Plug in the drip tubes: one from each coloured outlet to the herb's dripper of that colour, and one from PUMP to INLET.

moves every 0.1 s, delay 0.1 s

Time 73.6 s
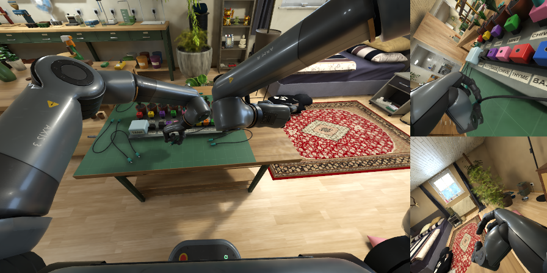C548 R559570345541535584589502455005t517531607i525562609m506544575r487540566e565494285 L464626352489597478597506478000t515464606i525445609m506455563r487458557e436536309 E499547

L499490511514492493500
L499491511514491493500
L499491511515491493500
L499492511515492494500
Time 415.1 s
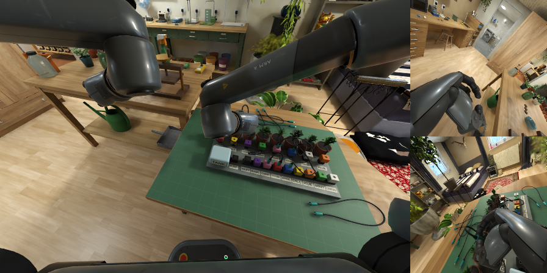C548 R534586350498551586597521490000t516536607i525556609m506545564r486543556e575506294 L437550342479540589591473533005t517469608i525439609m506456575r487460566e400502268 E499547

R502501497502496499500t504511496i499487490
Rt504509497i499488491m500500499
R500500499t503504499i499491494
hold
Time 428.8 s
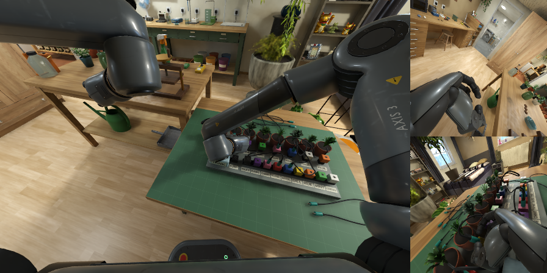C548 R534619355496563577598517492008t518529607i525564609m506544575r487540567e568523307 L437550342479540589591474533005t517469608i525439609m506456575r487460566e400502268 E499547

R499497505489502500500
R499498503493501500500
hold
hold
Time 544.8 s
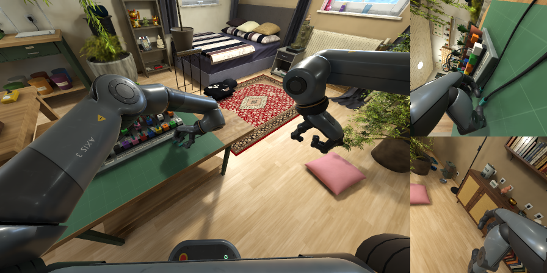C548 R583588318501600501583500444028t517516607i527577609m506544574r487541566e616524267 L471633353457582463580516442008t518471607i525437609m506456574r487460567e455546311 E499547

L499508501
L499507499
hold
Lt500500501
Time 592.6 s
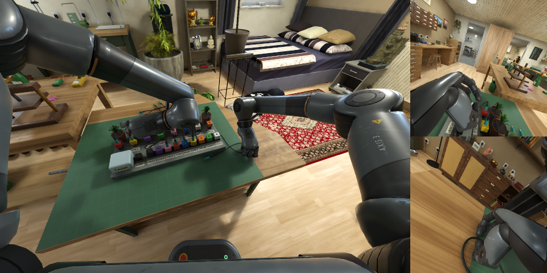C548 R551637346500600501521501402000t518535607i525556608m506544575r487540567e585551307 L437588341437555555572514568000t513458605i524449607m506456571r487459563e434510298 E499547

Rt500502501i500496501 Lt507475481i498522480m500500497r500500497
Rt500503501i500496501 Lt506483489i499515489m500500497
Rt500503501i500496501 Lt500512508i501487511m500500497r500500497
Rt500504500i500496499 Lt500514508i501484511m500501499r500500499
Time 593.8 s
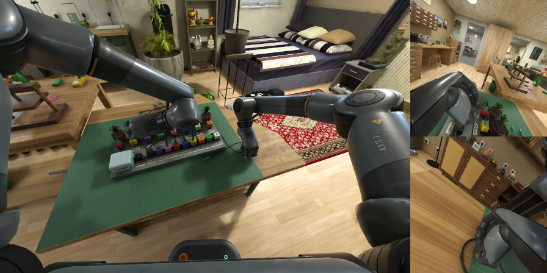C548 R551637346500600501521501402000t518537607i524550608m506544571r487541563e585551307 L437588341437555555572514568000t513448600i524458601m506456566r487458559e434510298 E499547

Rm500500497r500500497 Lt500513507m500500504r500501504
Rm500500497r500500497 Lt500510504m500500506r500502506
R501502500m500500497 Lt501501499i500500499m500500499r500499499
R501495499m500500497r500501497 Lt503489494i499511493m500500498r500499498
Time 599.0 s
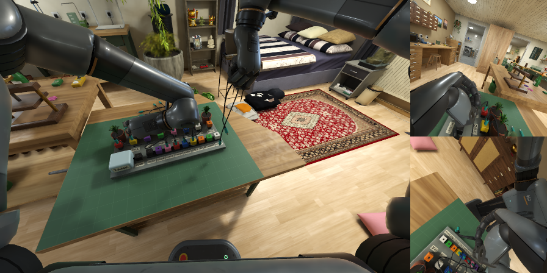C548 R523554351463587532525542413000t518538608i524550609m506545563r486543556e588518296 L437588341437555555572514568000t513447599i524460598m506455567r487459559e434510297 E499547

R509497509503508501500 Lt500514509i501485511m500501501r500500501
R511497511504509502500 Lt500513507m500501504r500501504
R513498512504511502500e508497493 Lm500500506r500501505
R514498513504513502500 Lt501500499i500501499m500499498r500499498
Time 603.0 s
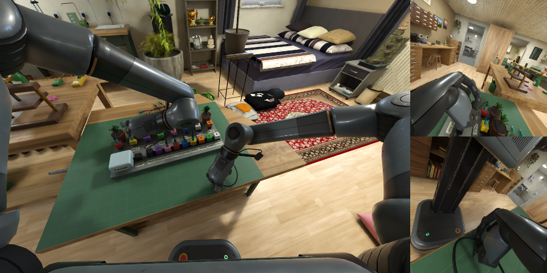C548 R515636307500600500433500426000t518538608i524550609m506545563r486543556e598546298 L437588341437555555572514568000t513460607i525447608m506457571r487460563e434510297 E499547

Lt502490494i499509494m500500497r500499498
Lt506480487i499518486m500500497r500500497
Lt507478484i499519484m500500497r500499497
Lt505485491i499513491r500499497
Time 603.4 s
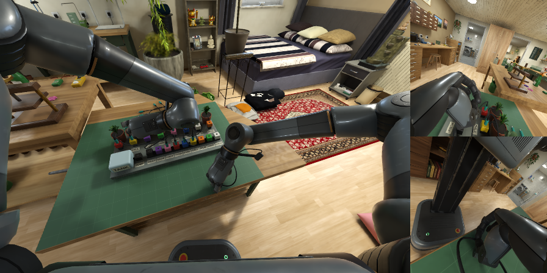C548 R515636307500600500433500426000t518538608i524550609m506545563r486543556e598546298 L437588341437555555572514568000t514448600i524458600m506456567r487459560e434510297 E499547

Lt501512508i501488509m500500497
Lt500514508m500500502r500501502
Lm500500505r500501505
Lt500509504m500500507r500501506
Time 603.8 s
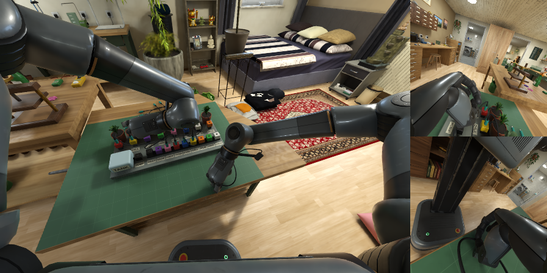C548 R515636307500600500433500426000t518538608i524550609m506545563r486543556e598546298 L437588341437555555572514568000t513457606i524449608m506456567r487459560e434510297 E499547

Lt501502501i500498500m500500503r500500502
Lt503488493i499512492
Lt506477484i498521483m500500498r500500498
Lt507476482i499521481m500500497r500500497
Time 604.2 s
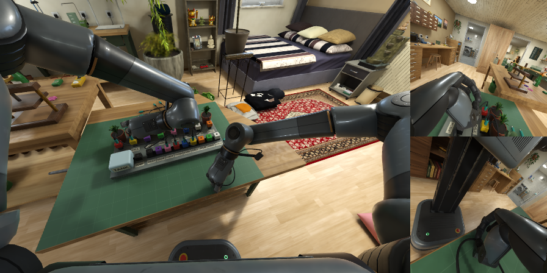C548 R515636307500600500433500426000t518538608i524550609m506545563r486543556e598546298 L437588341437555555572514568000t513453603i524453604m506456570r487459562e434510297 E499547

Lt506484489i499513489m500500497
Lt500513508i501486510m500500497r500499498
Lt500514508m500501501r500500502
Li501487508m500501504r500501504
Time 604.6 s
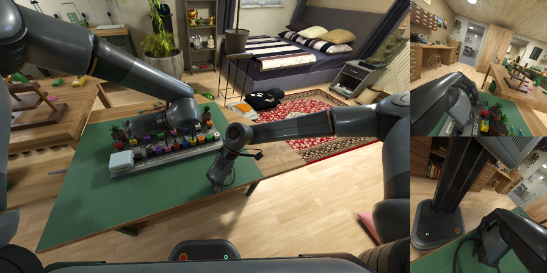C548 R515636307500600500433500426000t518538608i524550609m506545563r486543556e598546298 L437588341437555555572514568000t513452603i524454605m506456567r487458560e434510297 E499547

Lt501508503i501493503m500501506r500501505
Lt502498499i500502498m500500498r500499498
Lt504484490i499515489m500500497r500500497
Lt506476483i498522482r500500497
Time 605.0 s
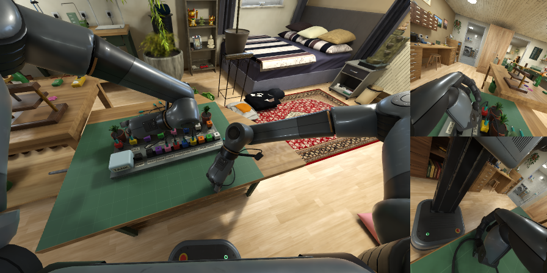C548 R515636307500600500433500426000t518538608i524550609m506545563r486543556e598546298 L437588341437555555572514568000t514456605i524450606m506456568r487459561e434510297 E499547

Lt506480486i499518485m500500497r500500497
Lt502504504i500495504
Lt500514508i501485510m500500499r500499499
Lm500500503r500500503
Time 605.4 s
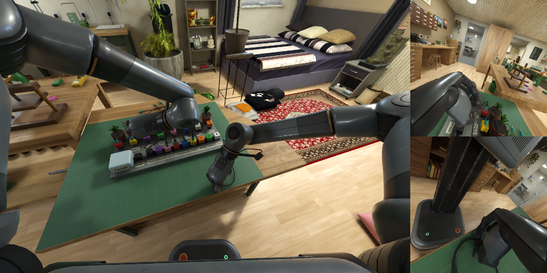C548 R515636307500600500433500426000t518538608i524550609m506545563r486543556e598546298 L437588341437555555572514568000t513450602i524455603m506456566r487459558e434510297 E499547

Lm500500506r500501505
Lt501502501i500498501m500500499r500499500
Lt501498499m500500498r500499498
Lt504486492i499513491m500500498r500500499
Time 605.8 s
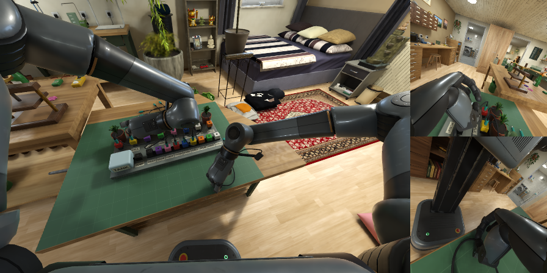C548 R515636307500600500433500426000t518538608i524550609m506545563r486543556e598546298 L437588341437555555572514568000t513459606i524448608m506456567r487458560e434510297 E499547

Lt506478485i499520484r500501500
Li499518485m500500497r500499497
Rt501512493 Lt505488492i499511491r500499497
Rt500504497i500498496m500499503r500499503 Lt500514508i501486509m500499498r500499499
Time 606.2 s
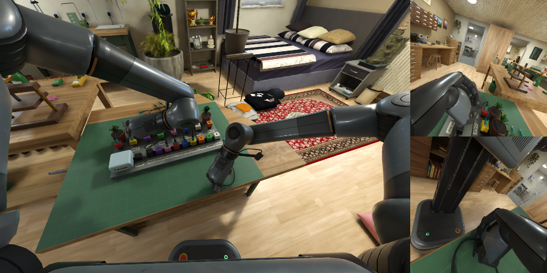C548 R515636307500600500433500426000t518538608i524550609m506545563r486543556e598546298 L437588341437555555572514568000t514447599i524460599m506456565r487458558e434510297 E499547

Rt499489500i501515500m500500506r500498507 Lm500500503r500501504
Rt499480501i502525500m500498508r500499507 Lm500500506r500502506
Rt499479501i502524501m500500506r500499506 Lt501505502i500495502m500500503r500501502
Rt500487500i501513500m500500506r500499505 Lt501500500i500501500
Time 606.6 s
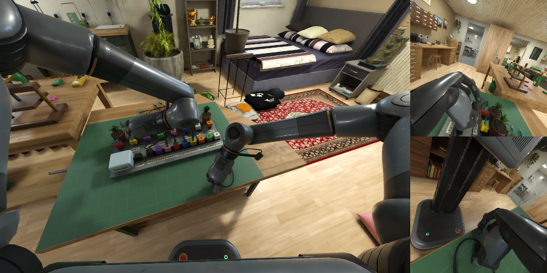C548 R515636307500600500433500426020t517521608i526572609m506543571r487541564e598546298 L437588341437555555572514568000t513460607i525447608m506456569r487459562e434510297 E499547

Lt503488493i499512493
Lt506479486i499520485m500500499
Lt507478485i499519484m500500497r500500497
Lt505486491i499512490
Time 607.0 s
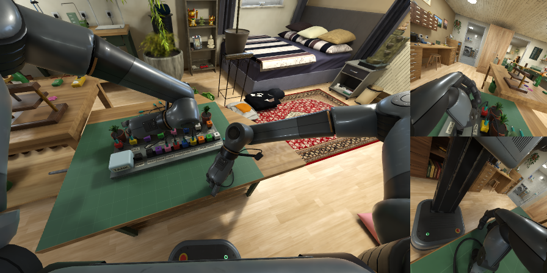C548 R515636307500600500433500426028t517516608i527576609m506544575r487540567e598546298 L437588341437555555572514568000t514448600i524459600m506455568r487459560e434510297 E499547

Lt501513507i501487509m500500498r500499498
R500500501 Lt500514508m500501502r500500503
R500500502 Li501488507m500501505r500501505
R501500503 Lt501509504i501492504m500500506r500501506
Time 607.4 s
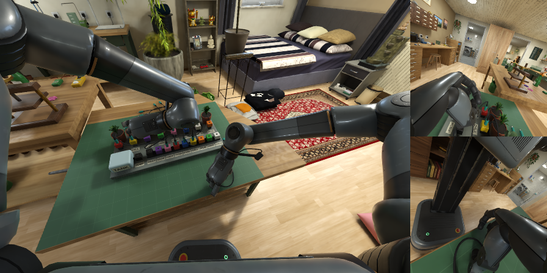C548 R515636307500600500433500426028t517516608i527576609m506544575r487540567e598546299 L437588341437555555572514568000t513457606i524449608m506456568r487459561e434510297 E499547

R502499503 Lt501502500i500498500m500500503r500500502
R502497504 Lt503487493i499512492
R502495505 Lt506477484i499521483m500500497r500500497
R503490505 Lt507476482i499521481r500500497
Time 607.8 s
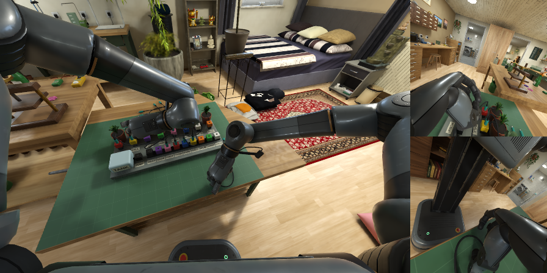C548 R516635309500600500433500426028t517516608i527576609m506544575r487540567e599546298 L437588341437555555572514568000t513454603i524453605m506456571r487459563e434510297 E499547

R503485505 Lt506484489i499514488m500500497r500500497
R503477505 Lt500513508i501487510m500500497r500500497
R502471504 Li501486510m500501500r500500501
R501463502 Li501487508m500501504r500500504
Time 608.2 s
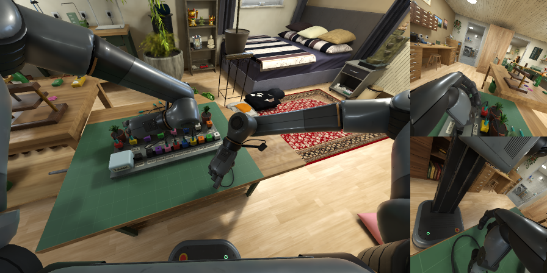C548 R517625311500600500433500426028t517516608i527576609m506544575r487540567e600541296 L437588341437555555572514568000t513452603i524454605m506456567r487459560e434510297 E499547

R500462500e505479491 Lt501508504i501492504m500500505r500500505
R500475500 Lt501501500i500499500m500499498r500499498
Lt503487492i499512491m500500497r500500497
Lt506477484i499521483m500500497r500500497
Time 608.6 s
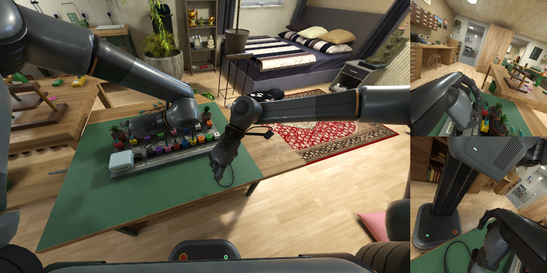C548 R517614311500600500433500426028t517516608i527576609m506544575r487540567e602536294 L437588341437555555572514568000t514457605i524450606m506456568r487459561e434510298 E499547

Lt507477482i499521482m500500497r500499498
Lt506485490i499513490m500500497r500499497
Lt500514508i501486510r500499499
Lm500501503r500501503
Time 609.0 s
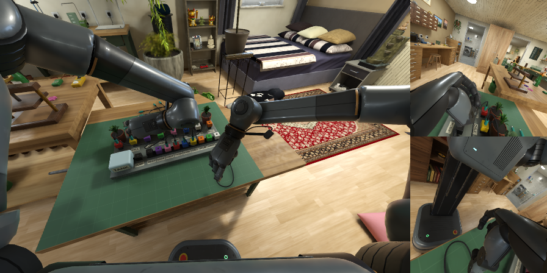C548 R517615311500600500433500426028t517516608i527576609m506544575r487540567e602536294 L437588341437555555572514568000t513448600i524458601m506456565r487458558e434510298 E499547

Lt500513507i501487508m500501506r500501505
Lt501503501i500497501m500500505
Lt501499500i500501499m500499498r500499498
R507496502500501499500 L496495499t503487492i499513491m500500497r500500497
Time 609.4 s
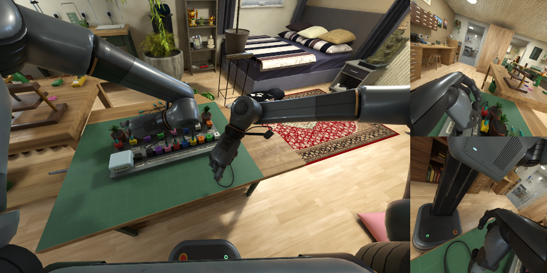C548 R517615311500600500433500426028t517516608i527576609m506544575r487540567e601536294 L437588341437555555572514568000t513458605i524449607m506456570r487459562e434510297 E499547

R518489505499504498500 L490488497t506479485i499519484m500500497r500500497
R530482508499506498500 L482480494t504485490i499514489m500500497r500499497
R539477510499508497500 L477475492t501505503i500495503m500500497r500499497
R543476511499510497500 L473473492t500514508i501486510m500500499r500499500
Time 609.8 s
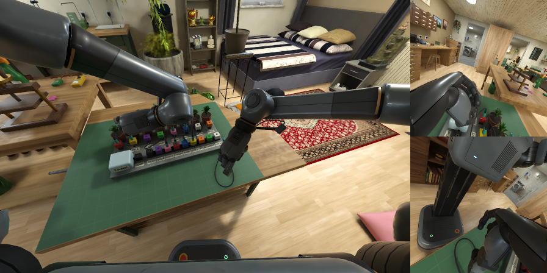C548 R529608314503600498427501432028t517516608i527576609m506544575r487540567e608533285 L430581339438555556572514568000t513449600i524458601m506456566r487458558e427505291 E499547

R545476511499511497500 L470474492m500500504r500501504
R547478510499512497500 L473479492t501507503i501494503m500500505r500501505
R548479508499513497500 L477484493t501502501i500498500m500500503r500501503
R548481506500513497500 L485489496t503488493i499511492
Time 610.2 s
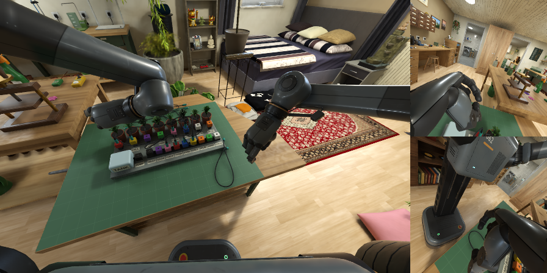C548 R550598319506600496415503447028t517516608i527576609m506544575r487540567e617531270 L418571336438555556573514567000t513459606i524447608m506456569r487459562e416500281 E499547

R549482505500513498500 Lt506478486i499519485m500500499r500500499
R550484505500514498500 Lt506476482i498521481m500500497r500500497
R551486503501514497500 Lt505484489i499514489
R545489501501513497500 Lt500514508i501486510m500500497r500499497
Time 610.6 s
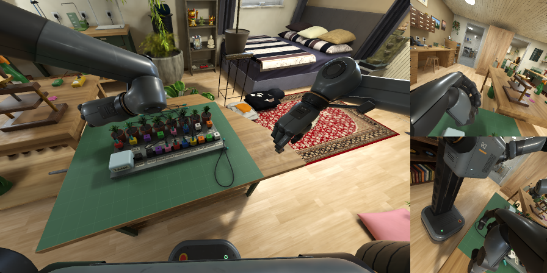C548 R572590320508600496406506465028t517516608i527576609m506544575r487540567e622531255 L417570336438555555572514568000t513447599i523461598m506455567r487459559e415499280 E499547

R537491499501511498500 Lm500501501r500500502
R524495499500507499500 Lm500501504r500501504
R509498500 Lt501503501i500498501
R501500501 Lt501501500i500500499m500500498r500499498
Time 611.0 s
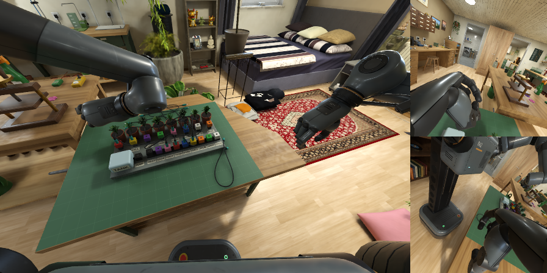C548 R583588320508600496403507476028t517516608i527576609m506544575r487540567e623532249 L417570336437555555572514568000t513459606i524448608m506456570r487459562e415499280 E499547

Lt503488493i499511492m500500497r500499498
Rt500501500i500499500 Lt505480486i499518485r500499498
R492502498t500506500i499494500 Lt506479484i499518484m500500497r500499497
R481505496t500512500i499488500 Lt504488492i499510492
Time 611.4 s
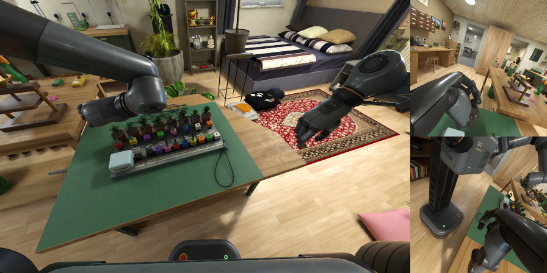C548 R582588320509600495403507476025t517517608i527575609m506544575r487540567e623532249 L417570336437555555572514568000t513447599i524460599m506456566r487458559e415499280 E499547

R469509495501500501500t500512500i499489500 Lt500514508i501485510m500499499r500500499
R459512493i499495500 Lt500515509m500500503r500501503
R455513492501499502500t500498499i500499499 Li501487508m500501506r500502506
R455515492t501498499i500495498m500500498r500500498e498497512 Lt501504502i500497502m500500501r500500501
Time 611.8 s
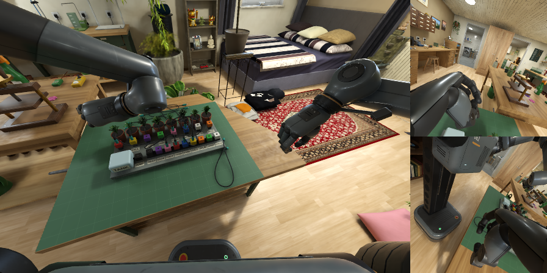C548 R565593317508600497403506475010t517528608i526565609m506544575r487540567e623532252 L417570336437555555572514568000t513459606i525447608m506456568r487459561e415499280 E499547

R455516492501500502500t500498500i500498500m500499500r500501500e496496516 Lt502493496i500506496
R455517492501500502500t500502500m500500501 Lt505482489i499517488
R456519492501500502500i500499500m500500501r500500501 Lt507476482i499521481m500500498r500500499
R457520492501500502500t501506498i500494498m500500498r500500498 Lt505483488i499515487m500500497r500499497
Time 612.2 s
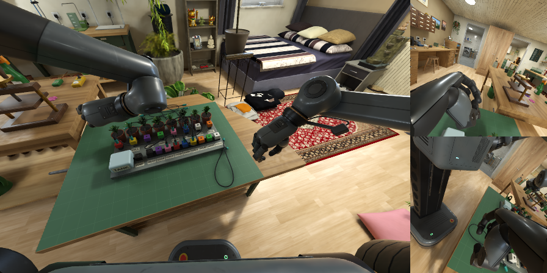C548 R546601314506600498403505475009t517527608i525562609m506544575r487541567e621531261 L417570336437555555572514568000t513449600i524457601m506456567r487458560e415499280 E499547

R458522492501500503500t500501500i500499500m500500499r500499500 Lt501512507i501489508
R458523493t499501500i500503501m500500501 Lt500515509i501485511m500501501r500500501
R458524493501500502500t499499501r500500501e484503534 Lm500501505r500502505
R458524493501500502500m500500501e481503535 Lt501503501i500497501
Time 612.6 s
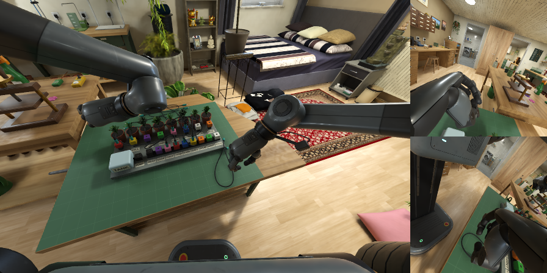C548 R527611311503600499403503475007t517530607i525562609m506544575r487540567e615532275 L417570336437555555572514568000t513458606i524448608m506456567r487458560e415499280 E499547

R463521494501500502500 Lt501500500i500500499m500499499r500500499
R470518495501500502500 Lt503487493i499512492m500500498r500499498
R481512497 Lt506480486i499518485m500500498
R492505499 Lt506479484i499519484m500500497r500499498
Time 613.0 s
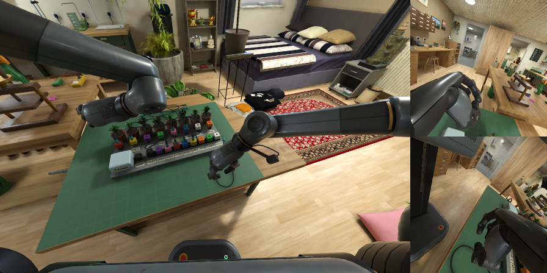C548 R514619309501600499403501474007t517529608i525563609m506544575r487540567e608534286 L417571336438555555572514568000t513453603i524453604m506456567r487458560e415499280 E499547

Lt505487491i499511491r500499497
Lt500514508i501486510r500500498
Lm500501504r500501503
Lm500501507r500502506
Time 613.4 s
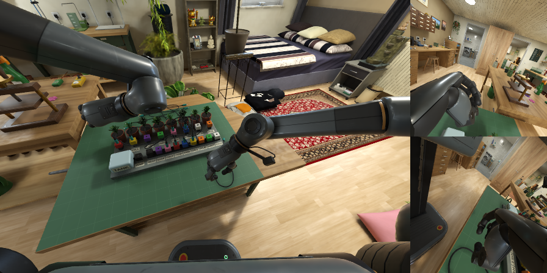C548 R513619309501600500403501475007t517529608i525563609m506544575r487540567e608535286 L417570336437555555572514568000t513453603i524453605m506456565r487458558e415499280 E499547

Lt501504502i500496502m500500504r500501503
R500510502 Lt501500501i500500499m500499499
R499525506500500501500 Lt503488493i499512492m500500499
R498532507 Lt506479486i499519485m500500498r500499499
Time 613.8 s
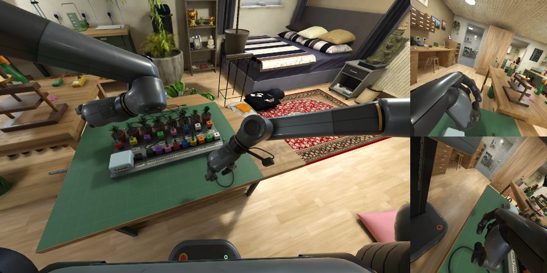C548 R513624310500600500403500475007t517529608i525563609m506544575r487540567e607537289 L417570336438555555572514568000t514457605i524449606m506456568r487459561e415500280 E499547

R499531504 Lt507477482i499521482m500500498r500499498
R500524501 Lt506484489i499514489m500500497r500499497
R500518499 Lt500514508i501486510m500500498
R500512499 Li501485510m500501502r500501502
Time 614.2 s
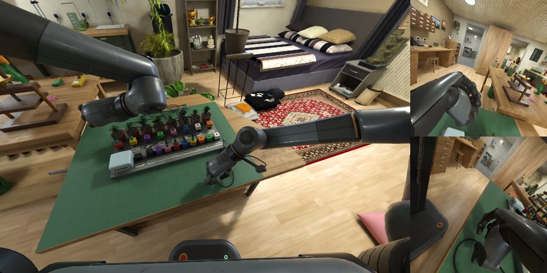C548 R513635311500600500403500474007t517529608i525563609m506544575r487540567e605544292 L417570336438555555572514568000t513449600i524458601m506456566r487458558e415499280 E499547

R500507500 Lt500513507m500501505r500502505
R500504500 Lt501503501i500497500m500500505r500501505
Lt501501500i500500499m500499498r500499498
Lt503488493i499511492m500500497r500499498
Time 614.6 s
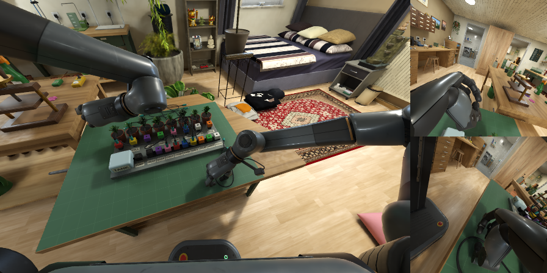C548 R513637311500600500403500474007t517530607i525563609m506544575r487540567e605545292 L417570336438555555572514568000t513458606i524448607m506456570r487459563e415499280 E499547

Lt505480486i499518486m500500497r500500497
Lt506479484i499518484m500500497r500499497
R500501500 Lt505487492i499511492
R500503500 Lt500514508i501486510
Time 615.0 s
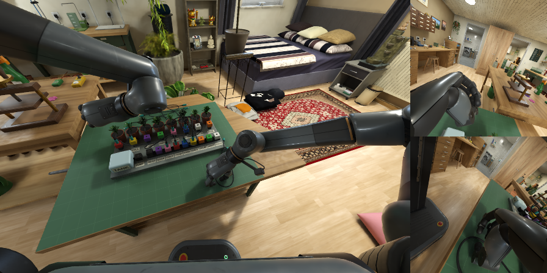C548 R513637311500600500403500474007t517530607i525563609m506544575r487540567e605545292 L417570336437555555572514568000t513447599i524460598m506455566r487458558e415499280 E499547

Lt500515509i501485511m500501503r500501503
R500503500t501500501 Lm500501506r500502506
Lt501504502i500496501m500500502r500501502
Lt502494497i500506496
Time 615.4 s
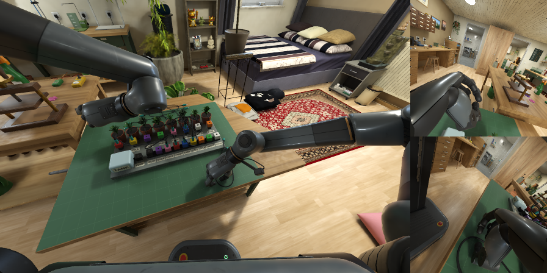C548 R513638311500600500403500474007t517529607i525563609m506544575r487540567e605545293 L417570336437555555572514568000t513460607i525446608m506457569r487459562e415500280 E499547

Lt505482489i499516488
Rt500504501i500496501 Lt507476482i499521482m500500498r500499498
Lt505483487i499515487m500500497r500499497
Ri500495500 Lt501512507i501489508m500500497
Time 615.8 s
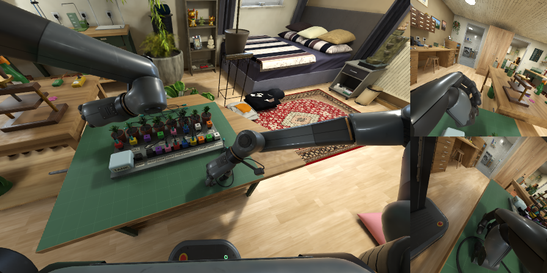C548 R513637311500600500403500474003t518532607i525560609m506544575r487540567e605545293 L417570336437555555572514568000t514447599i524460598m506456566r487458559e415500280 E499547

Rt500502500i500495500 Lt500515509m500500499r500500501
Rt500502500i500495500 Li501487508m500500504r500501504
Ri500495500 Lt501504501i500496501m500500505r500501505
Rt500503501i500496501 Lt501500500i500500499m500499500r500500499
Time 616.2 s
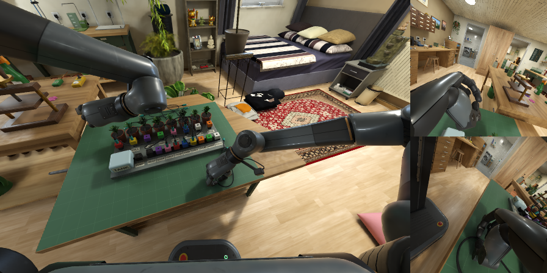C548 R513638311500600500403500474000t518534607i525554608m506544575r487540567e605545293 L417570336437555555572514568000t513460607i525447608m506456569r487459562e415500280 E499547

Ri500496501 Lt503487493i499512493m500500499r500500498
Rt500503501i500496500 L500500500t506479486i499519486m500500498
Rt500504500i500496499 Lt506479484i499519484m500500497r500499497
Ri500496499 Lt505487491i499511491
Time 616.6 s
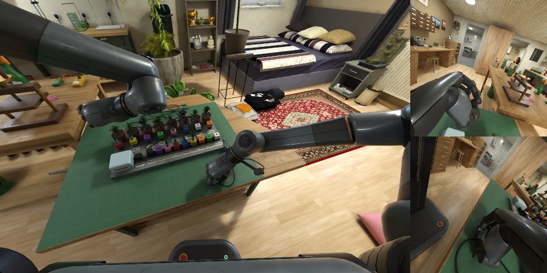C548 R513637311500600500403500474000t518537607i524551609m506544575r487540567e605545293 L417570336437555555572514568000t514447599i524459600m506455566r487458559e415500280 E499547

Rt499501500i500499500 Lt500514508i501486509m500500499r500499499
Rt500504498i500495497m500500499r500500499 Lm500501504r500501504
Rt501509496i500491495m500500497r500500497 Lt500513507m500501506r500502506
Rt501512494i499488492 Lt501505502i500496502m500500503r500501503
